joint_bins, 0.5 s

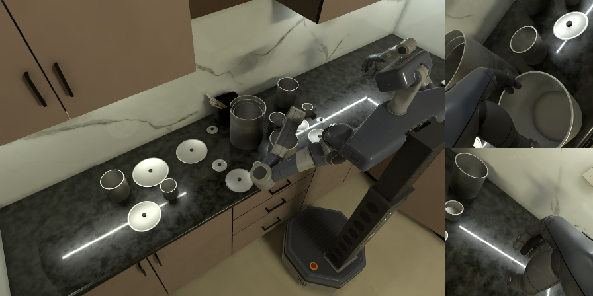R joints 86 74 -47 108 77 -99 10, 400 -410 340, 0 0 -100, 100 0 0, 34, tips 15 23 124, 21 72 126, 4 71 126, -12 72 122, -28 74 109. L joints 62 67 -80 128 59 -89 38, 381 166 204, -13 5 -99, -93 34 14, 86, tips 15 4 124, 24 -98 125, 6 -98 125, -10 -40 66, -21 -39 59. Torso joints 624. Base. Camera -315 959 1321, 55 -33 -77, -54 -84 -2

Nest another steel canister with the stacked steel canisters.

128 128 128 128 128 128 128 89 128 128 128 128 128 128 128 128 128 128 128 128 128 128 128 144 105 87 123 91 152 119 229 128 128 128 128 128 128 128 128 128 128 128 128 128 128 128 128 128 128 128
